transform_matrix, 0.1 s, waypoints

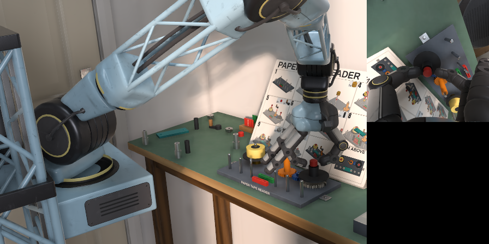R 639 -76 66, -2 3 -100, -89 46 3, 31, tips 0 -28 158, 30 120 161, 0 26 160, -30 119 162. Base. Camera -196 -1006 621, 43 85 -32, 87 -48 -9
matrix: -0.458 -0.889 -0.021 0.639 -0.889 0.458 0.030 -0.076 -0.017 0.033 -0.999 0.066; gripper: 0.031; thumb: 0.000 -0.028 0.158; index: 0.030 0.120 0.161; middle: 0.000 0.026 0.160; ring: -0.030 0.119 0.162
base: 0.000 0.000 0.000

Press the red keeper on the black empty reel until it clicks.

matrix: -0.458 -0.889 -0.021 0.639 -0.889 0.458 0.030 -0.076 -0.017 0.033 -0.999 0.068; index: 0.030 0.125 0.157; ring: -0.030 0.124 0.157
